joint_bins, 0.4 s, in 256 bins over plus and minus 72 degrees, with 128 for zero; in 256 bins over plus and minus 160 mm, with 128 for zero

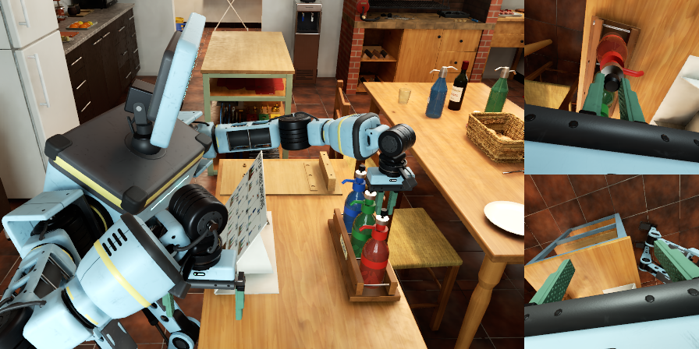R joints 133 58 -75 111 110 -114 -52, 421 -298 359, 0 -1 -100, -94 -34 0, 110. L joints 126 22 -84 44 90 -102 -43, 666 255 285, 1 -1 -100, -91 -40 -1, 21. Torso joints 415. Base. Camera 699 -749 941, -31 80 -50, 93 37 2

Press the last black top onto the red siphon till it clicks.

128 128 128 128 128 128 128 255 127 128 128 129 128 129 128 0 128 128 128 128
